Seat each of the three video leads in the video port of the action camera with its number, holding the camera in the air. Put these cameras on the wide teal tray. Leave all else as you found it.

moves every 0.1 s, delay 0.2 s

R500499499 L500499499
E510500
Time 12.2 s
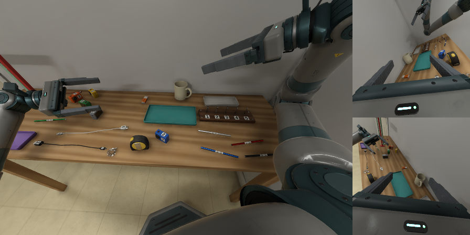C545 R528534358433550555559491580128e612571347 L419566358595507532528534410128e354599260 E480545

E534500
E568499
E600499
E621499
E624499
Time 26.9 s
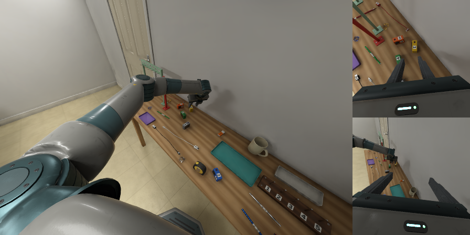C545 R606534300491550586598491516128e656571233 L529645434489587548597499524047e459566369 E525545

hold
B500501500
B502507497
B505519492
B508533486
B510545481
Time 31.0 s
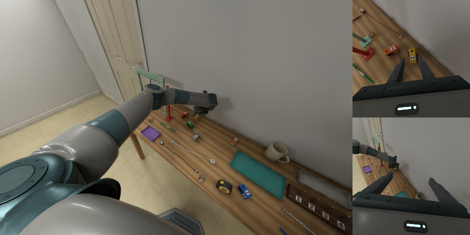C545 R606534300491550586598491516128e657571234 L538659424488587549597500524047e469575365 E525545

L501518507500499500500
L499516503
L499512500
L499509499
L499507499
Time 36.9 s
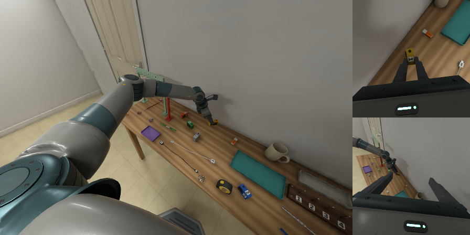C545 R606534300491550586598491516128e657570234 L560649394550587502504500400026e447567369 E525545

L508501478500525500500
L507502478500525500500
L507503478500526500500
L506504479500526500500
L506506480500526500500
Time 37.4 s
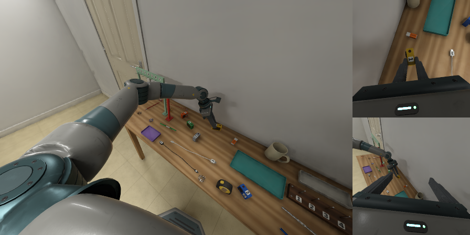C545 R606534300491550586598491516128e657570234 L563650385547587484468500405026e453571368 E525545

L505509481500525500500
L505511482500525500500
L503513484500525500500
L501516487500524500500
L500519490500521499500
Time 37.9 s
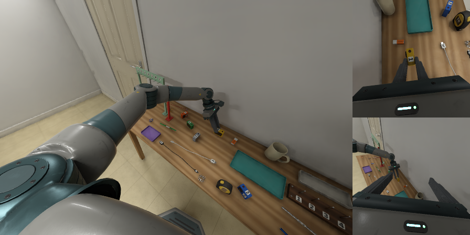C545 R606534300491550586598491516128e657570234 L566653377539587468437500423026e463576366 E525545

L499524494500515500500
L499529497
L498529499
L498525499
L498519499
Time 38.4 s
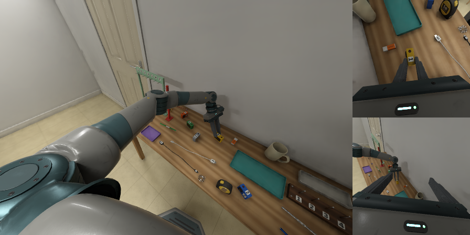C545 R606534300491550586598491516128e657570234 L567662374529586459419499442026e475581362 E525545

L499514499501500499521
hold
hold
hold
hold
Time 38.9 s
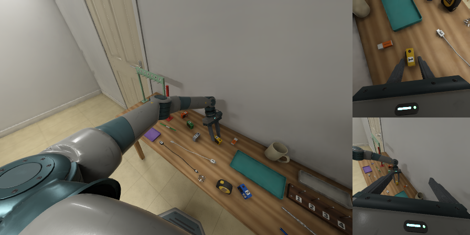C545 R605534300491550586598491516128e657570234 L567670374529586459418500443047e477586359 E525545

hold
R494510506499499500460e501507487 L498486499
R491523513497498499460e502509477 L497470498
R486539522495496499460e500516477 L494452494500499500500
R483549528494495498460e495525493 L489443486499497500500
R480555532494494498470 L478450473499496500500e454471519
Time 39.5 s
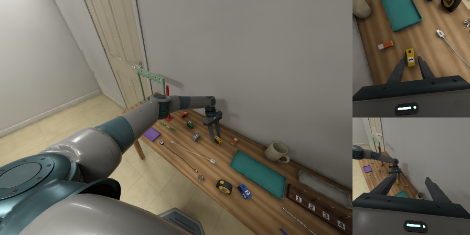C545 R605537302490551585598491517088e657571230 L567667374529587459418500443047e476584360 E525545

R479558535494494498500 L468462460499495499500
R479559535494494499500 L459478449498494499500
R479559534493494499500 L455487443498494499474
R480559534493494498500 L454493441498494499500
R480559534493494498500 L454496440498494500500
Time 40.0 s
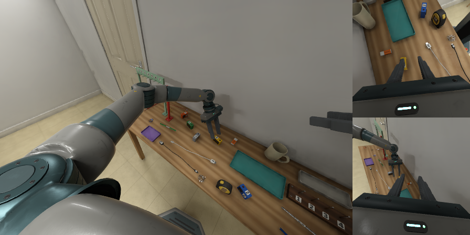C545 R598559315485559580596491525047e653584232 L559650363532587461422501438047e456574367 E525545

R480559534493494498500 L454499440498494500500
R480559534493494498500 L454503440498494500500e454500496
R481559534493495498500 L455509442498494499500e457504494
R481559534494495498500 L457517444498494499500e462510492
R481559534494495498500 L463532452498494499500
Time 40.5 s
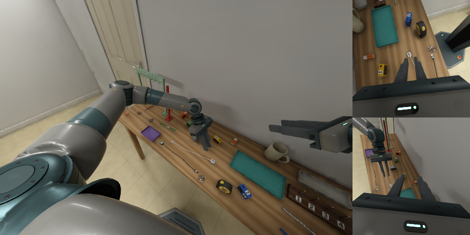C545 R590583329479567572594492534047e645599239 L541649340536586464428501431021e434572368 E525545

R481559534494494498500 L470544461498495500500
R481559535493494498500 L479546472498496500500
R482559535493494498500 L487540481
R482559534493494498500 L492526489
R482559534493494498500 L496514495
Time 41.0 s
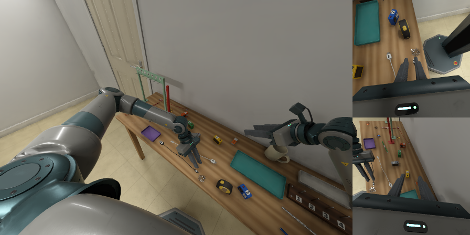C545 R583608343475573563590494542047e636611246 L527661322539585465434500425021e421580364 E525545

R482558534494495498500
R482558534494495499500
R482558534494495499500e471515524
R482558534493494498500e470512526
R483559533493494498500e469510528
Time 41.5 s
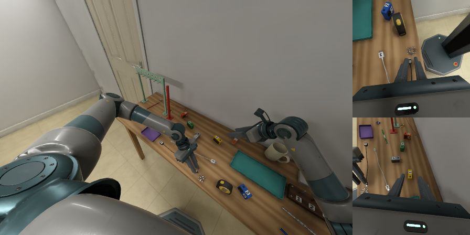C545 R576632357472580553586496550047e626618254 L525668319540585465434499425021e420585362 E525545

R484557532494495498500
R486549527496496499500
R490538521498498499500
R494523513
hold
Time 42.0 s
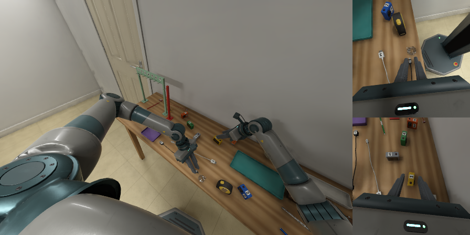C545 R569656371470585543582500557047e615622264 L525669319540585465434499425021e420585362 E525545

R499503502
hold
hold
hold
hold
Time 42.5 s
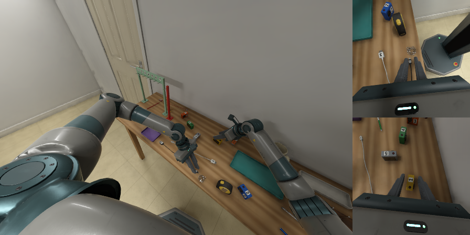C545 R567662374470585543582500558047e612623266 L525669319540585465434500425021e420585362 E525545

hold
R500497498 L501499498
L502499498
hold
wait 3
Re504495503
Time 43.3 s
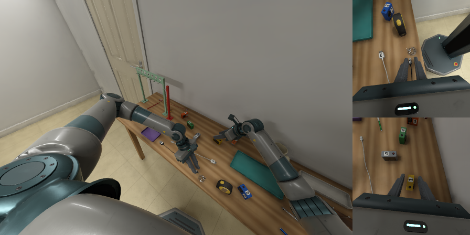C545 R567662374470585543582500558047e612623266 L526669319540585465434499425021e421585362 E525545

Re512487504
Re519480505
Re523474506
Re524472507
Re523470508
Re517476507
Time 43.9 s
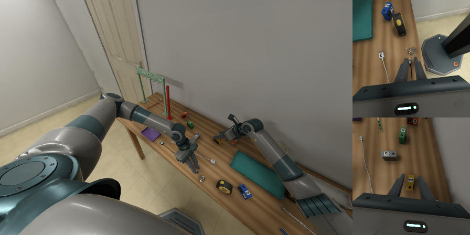C545 R567662374470585543582500558047e617618267 L526669319540585465434499425021e421585362 E525545

hold
R500499499
hold
hold
R500506499 L500506502
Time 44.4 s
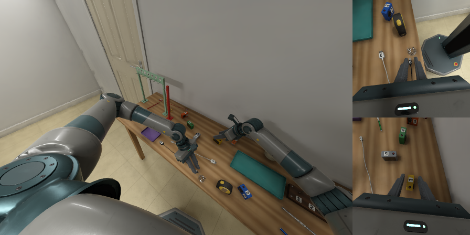C545 R567662374470585543582500558047e623610269 L526668319540585465434500425021e421585362 E525545

R500512498 L501511504501499500500
R500516498 L501515504
R500514498 L501514503
R500511499 L500511501
R500508499500500500500 L500508500
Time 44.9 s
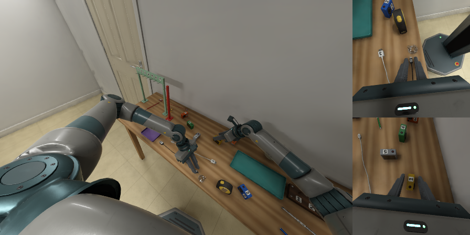C545 R567666374470585543582500558047e623611268 L526672320540585465435500424021e421586361 E525545

R500506499 L500506499
L500504499
hold
R500500499
hold
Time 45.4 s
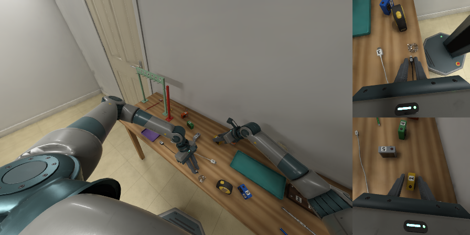C545 R568669374470585543582500558047e622613267 L526675321540585466435500424021e421588361 E525545

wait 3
R500499499500500500460 L500501499500500500479
R500499499500500500460
R500499499500500500471
hold
hold
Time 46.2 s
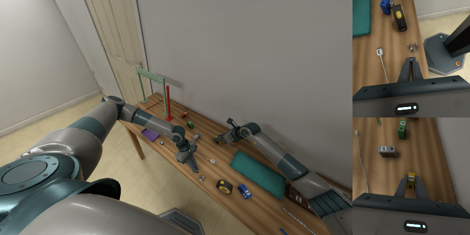C545 R568669374470585543582500558025e622613268 L526675321540585465435500424010e421588361 E525545

hold
R500486499 L499488498e500492503
R500471499 L498473499e497482506
R500451498500498500500 L496452501501499500500e491471508
R501438495500495500500 L493439504500498500500e486464508
R503432488499492500500 L490432506500497500500e481459507
R505431481499490501500 L488430508500497500500
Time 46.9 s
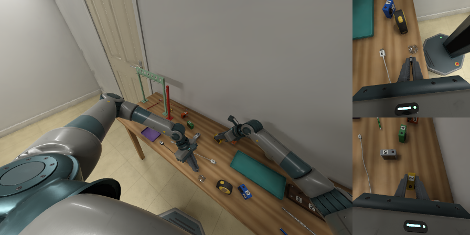C545 R567662374470585543581500558025e624610268 L526668321540585466435500424010e420584362 E525545

R507433474499489501500 L487430509500496500500
R509435468500489501500 L486430509499496500500
R510436463500489500500 L486430509499496500500
R511438460499488500500 L486429509499496500500e479459497
R512439459499488500500 L486429509500496500500e479457496
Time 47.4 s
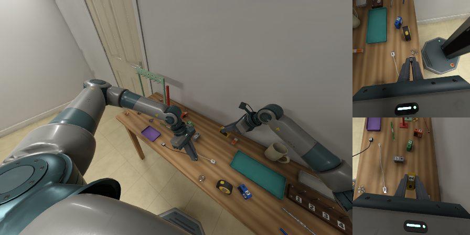C545 R570635367464585538574501567025e633597268 L521640325542585468439501420010e411567363 E525545

R512440458499488501500 L487430510500496501500
R512440458499488501500 L488430510500496501500
R512440458499488501500 L491430511499496501500
R512440458499488500500 L500431512499496500500
R512440458499489500500 L511433514499496500500e510466502
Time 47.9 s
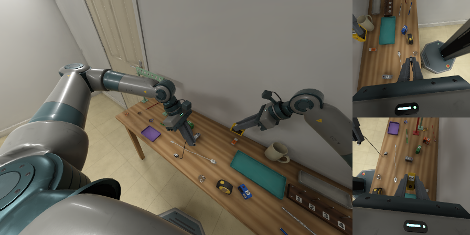C545 R574610351459585532562501578025e643584262 L516612330544585471444500417010e402551362 E525545

R509439459499489500500 L528441516500496500500e527468509
R504441462499489501500 L543451517500495500500e543470513
R492452475500491501500 L556463516500495500500e555477516
R481467489500493501500 L563473515500495500500e562481515
R475481500 L567480513500495500500e566484513
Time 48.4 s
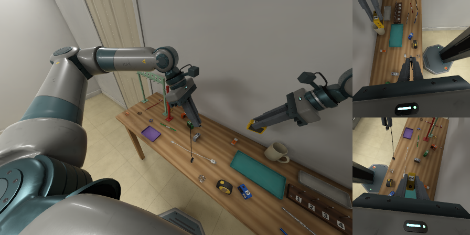C545 R579587335454585525550501587025e650572257 L522587336545585473449499414010e407538363 E525545

R477491506 L567484509501495499500e566486510
R484496505 L560489501e560488506
L551493493
L538496488
L527498488500499499500
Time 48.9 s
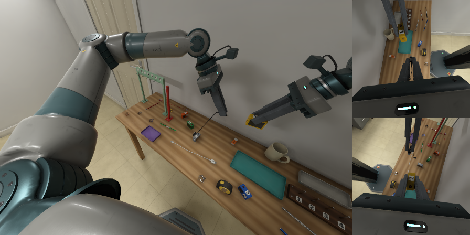C545 R571578334452585522544502590025e647567263 L547578341546585475455498411010e433530368 E525545

L515499492
R498499499
hold
hold
L499499499
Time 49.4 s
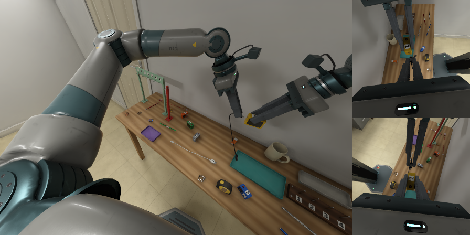C545 R570578334452585522544502590025e646567264 L559577338547585476456499410010e443528368 E525545

hold
hold
hold
R498499499
hold
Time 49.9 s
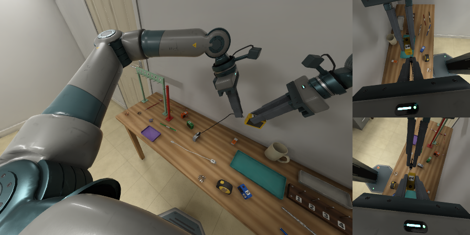C545 R570578334452585522544502590025e646567264 L559577338547585476456499410010e443528368 E525545

hold
hold
hold
hold
hold
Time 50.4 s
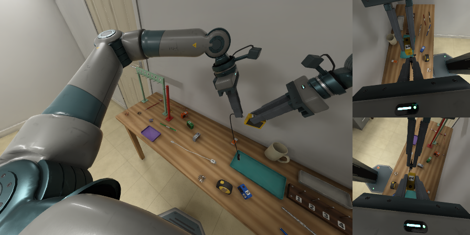C545 R570578334452585522544502590025e646567264 L559577338547585476456499410010e443528368 E525545

hold
hold
hold
hold
hold
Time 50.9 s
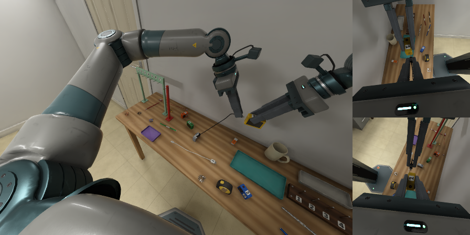C545 R570578334452585522544502590025e646567264 L559577338547585476456499410010e443528368 E525545

hold
hold
hold
hold
hold
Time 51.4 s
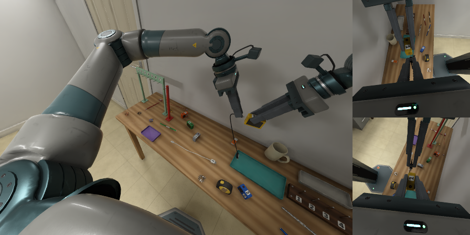C545 R570578334452585522544502590025e646567264 L559577338547585476456499410010e443528368 E525545

hold
hold
hold
hold
hold
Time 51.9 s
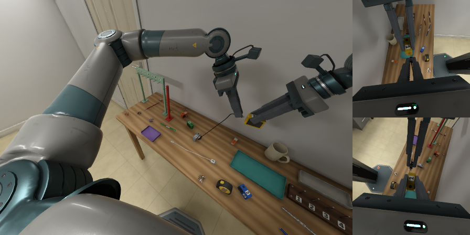C545 R570578334452585522544502590025e646567264 L559577338547585476456499410010e443528368 E525545

hold
hold
hold
hold
hold
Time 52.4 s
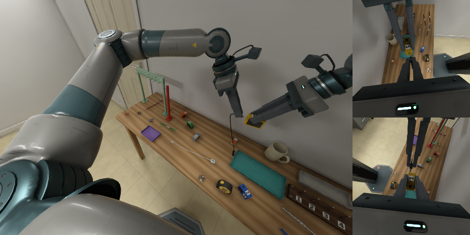C545 R570578334452585522544502590025e646567264 L559577338547585476456499410010e443528368 E525545

hold
hold
hold
hold
hold
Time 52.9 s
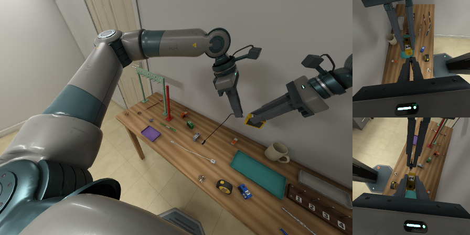C545 R570578334452585522544502590025e646567264 L559577338547585476456499410010e443528368 E525545

hold
hold
hold
hold
hold
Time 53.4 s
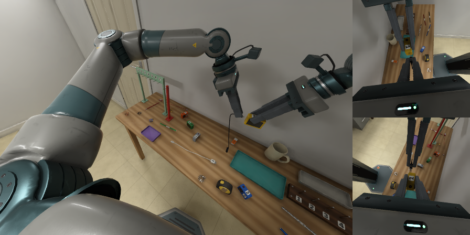C545 R570578334452585522544502590025e646567264 L559577338547585476456499410010e443528368 E525545

hold
hold
hold
hold
hold
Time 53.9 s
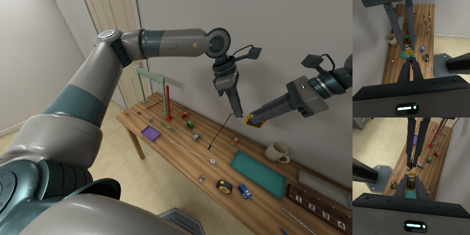C545 R570578334452585522544502590025e646567264 L559577338547585476456499410010e443528368 E525545

hold
hold
hold
hold
hold
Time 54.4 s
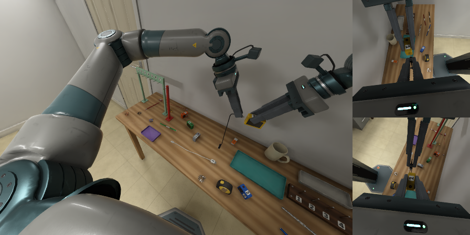C545 R570578334452585522544502590025e646567264 L559577338547585476456499410010e443528368 E525545

hold
hold
hold
L501499500501500500500
L504500500502500500500
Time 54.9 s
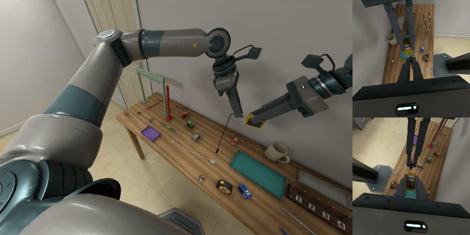C545 R570578334452585522544502590025e646567264 L559577338547585476456499410010e443528368 E525545

L505500500
L505500499
hold
hold
hold
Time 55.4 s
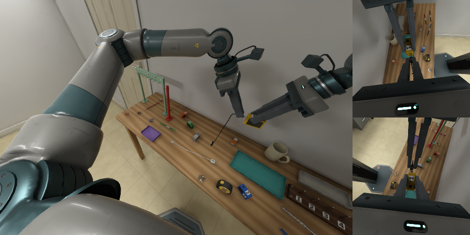C545 R570578334452585522544502590025e646567264 L560577338547585477456500410010e445528368 E525545

hold
hold
hold
L501499497
L502499497500499500500
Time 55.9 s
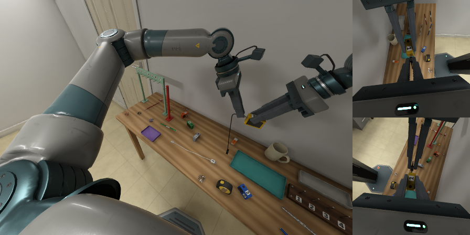C545 R570578334452585522544502590025e646567264 L561577338547585477456500410010e446527368 E525545

L503499496
L504499496
L505499495
R498499500500500500500 L507499495499500499500
L508499494499500498500
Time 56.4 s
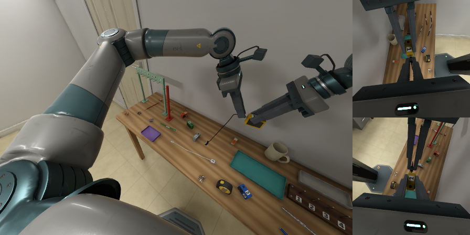C545 R570578334452585522544502590025e646567264 L562577337547585478457500410010e447527368 E525545

L509499493498500497500
L509499493
L508499493498501496500
L507499494
hold
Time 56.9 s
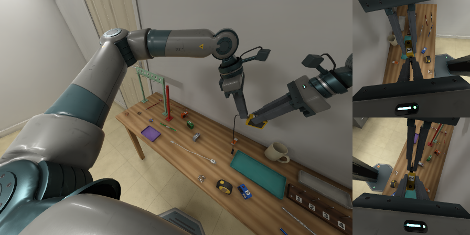C545 R571578334454586521544502590025e646566264 L564577336547585478457500410010e449527368 E525545

L505498495499500498500
hold
hold
hold
hold
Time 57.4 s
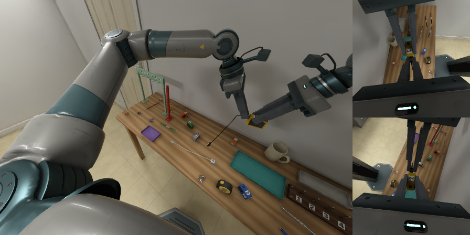C545 R572578333454586521544502590025e647566264 L564578336548585477457500410010e449528368 E525545

hold
L500499497500500499500
L496498498500500500500
L493498500501501501500
L492499501501501501500
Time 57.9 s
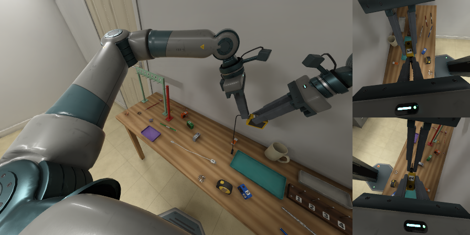C545 R571578333454586521544502590025e647566264 L564577336548585477457500410010e449527368 E525545

hold
L496499500500500501500
L498499499
L500499498500500500500
hold
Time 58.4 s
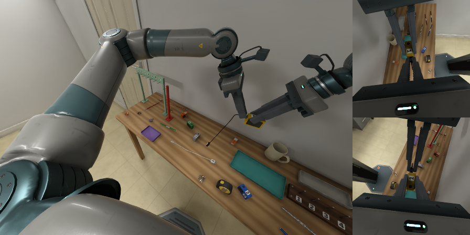C545 R570578334452585522544502590025e646567264 L563577337547586478456500410010e448527368 E525545

hold
R499499499
hold
hold
hold
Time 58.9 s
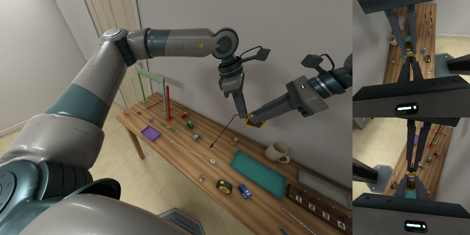C545 R570578334452585522544502590025e646567264 L563577337547586478457500410010e448527368 E525545

hold
hold
hold
hold
hold
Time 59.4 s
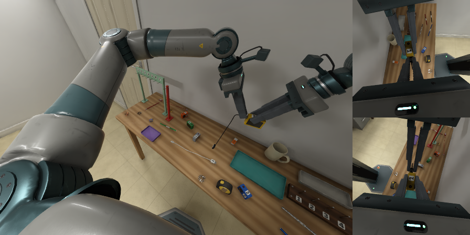C545 R570578334452585522544502590025e646567264 L563577337547586478457500410010e448527368 E525545

hold
hold
hold
hold
L499499499500500500511
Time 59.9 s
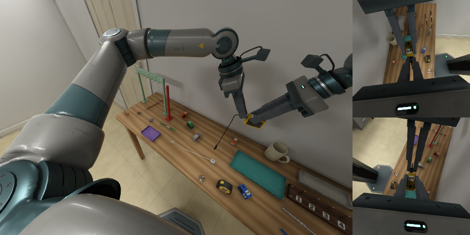C545 R570578334452585522544502590025e646567264 L563577337547586478457500410010e448527368 E525545

hold
hold
hold
L498498499
L493489502
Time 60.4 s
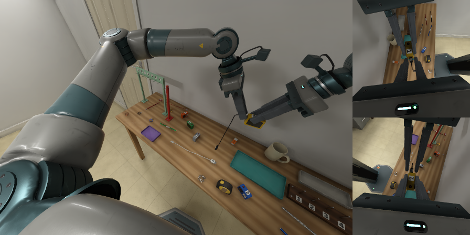C545 R570578334452585522544502590025e646567264 L563577337547586478457500410021e448527368 E525545

R499497499 L486478505
R504489497500502500500 L474468511500498500500e475486497
R510479495500504500500 L463467517500495500500e463485496
R518472492500507499500 L453481523500492500500e452494496
R524472490500509499500 L448501526500489500500e445505496
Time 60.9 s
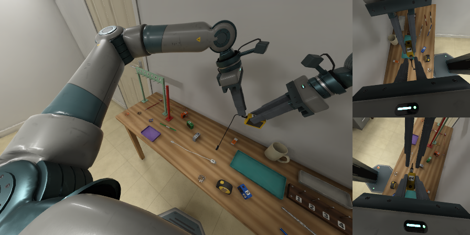C545 R570577334452585522545502589025e646566264 L559572338547586478457500410021e445525367 E525545

R531481489501510499500 L447521527500487501500
R537494489501511500500 L448533527499486501500
R545510488500511500500 L450539526500486501500
R551524487500511500500 L451541526500487501500
R552536489500511499500 L451542525500487501500
